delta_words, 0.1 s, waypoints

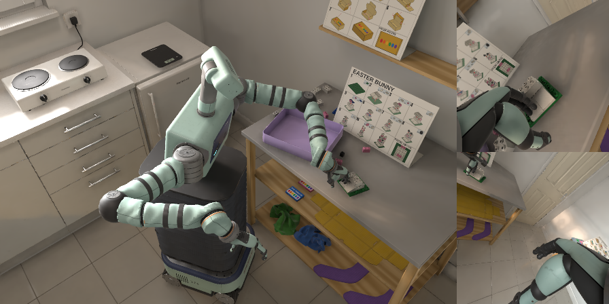R 10 1087 665, 0 100 0, 98 0 -19, 81, tips 13 -10 103, 18 89 104, 3 90 105. L 399 1264 1090, 1 100 0, -92 1 -38, 43, tips 13 -13 104, 18 -69 106, 3 -68 106. Base. Camera 1298, -3 70 72, 100 5 0

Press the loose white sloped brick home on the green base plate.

R left 1 up 1 tipnear 1t500500500i500500500m500500500 L left 3 up 32 near 1 tipleft 1 close 1t499501500i500501499m500501499 B500500500
